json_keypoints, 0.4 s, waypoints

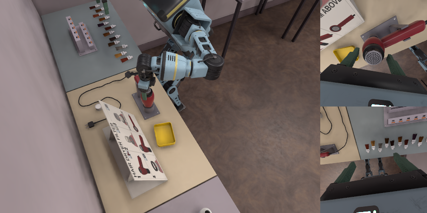R 423 -92 383, 0 0 -100, 0 -100 0, 110. L 438 413 185, 0 0 -100, -72 -69 1, 80. Base. Camera 748 1063 1165, -27 -46 -84, -85 52 -1
{"right": {"points": [422.9, -91.9, 503.5, 422.7, -26.9, 383.5, 422.6, -156.9, 383.5]}, "left": {"points": [438.5, 413.5, 305.3, 402.0, 378.4, 185.6, 474.0, 447.8, 185.0]}, "base": [0.0, 0.0, 0.000]}

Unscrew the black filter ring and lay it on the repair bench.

{"right": {"points": [422.4, -91.7, 504.8, 422.4, -26.6, 384.9, 422.3, -156.6, 384.8]}, "left": {"points": [438.5, 413.4, 305.6, 418.0, 393.6, 185.7, 458.2, 432.3, 185.4]}, "base": [0.1, 0.1, 0.000]}
